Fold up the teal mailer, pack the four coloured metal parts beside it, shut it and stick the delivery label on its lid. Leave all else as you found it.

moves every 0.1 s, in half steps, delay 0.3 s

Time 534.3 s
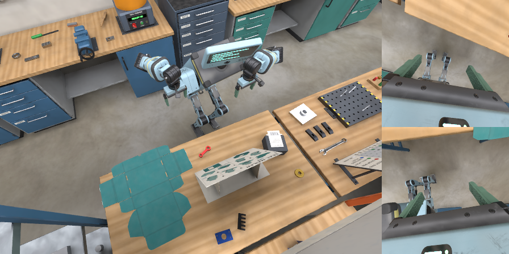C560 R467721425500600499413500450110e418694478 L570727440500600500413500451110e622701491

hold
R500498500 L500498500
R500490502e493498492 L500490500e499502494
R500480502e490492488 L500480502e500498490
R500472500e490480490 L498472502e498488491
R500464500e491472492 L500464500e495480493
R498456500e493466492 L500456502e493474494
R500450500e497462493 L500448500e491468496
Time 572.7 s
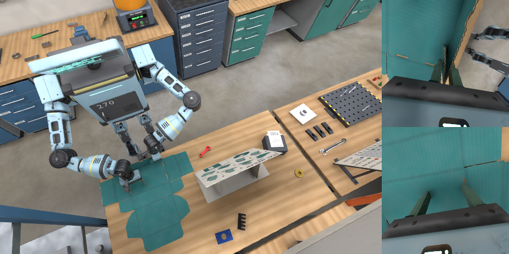C560 R402784310510596475408499461075e322722337 L429775353489599494457500590010e491702406

hold
hold
hold
hold
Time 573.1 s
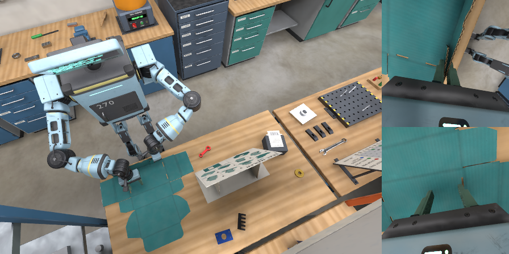C560 R402781310510597476408500461059e321720336 L429775352489599494457501590008e491701406

hold
R499504502 L497504501
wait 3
R495474476500500494481 L501502503500500504500
R489448454499502487461 L505500504500500506500
R484436444501504483500 L507498505497500507500
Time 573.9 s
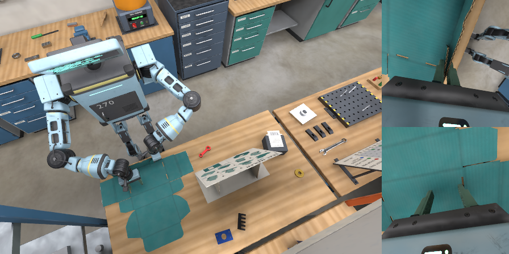C560 R402781311510597476408500461059e321720336 L429775352489599494457501590008e491701406

R479442446501504483469 L505498504497500507500
R467452443492504484500 L505498504497500507500
R454466442480504485495e436486498 L506498502499498508500
R440480441473504487500e423492503 L506496502499498508500
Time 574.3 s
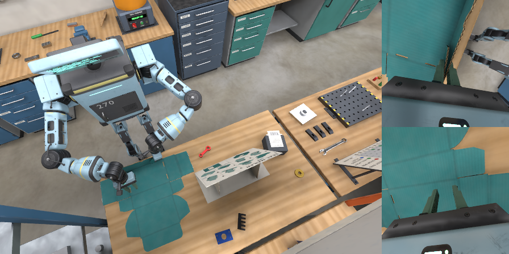C560 R400772303518595476408508462027e316717334 L430775353486599493457500590008e493702408

R431490441469504487495e417500512 L506496502497500507500
R432504444464506487500e421510519 L503498503497500507500
R444516453466504488500 L503498503497500507500
R466540467481502492500
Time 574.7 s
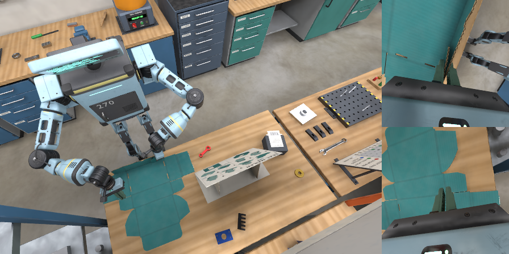C560 R390763290528589464408513463005e302713333 L431774353481598491456500590008e495702412

R487556473493502497500 L502500501
R505564476
R515562480
R526536495
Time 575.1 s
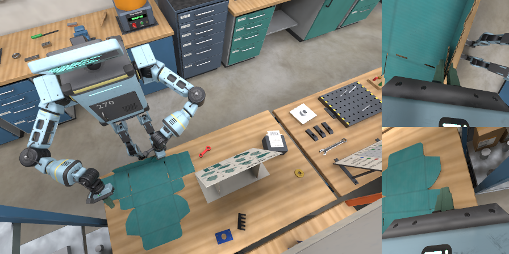C560 R378767280533576445408513463000e289717338 L432774354477597489457500590008e497703415

R535508510
R533478514e521490491
R528458511501500503500
R528450511510498506500 L500502500503498499500
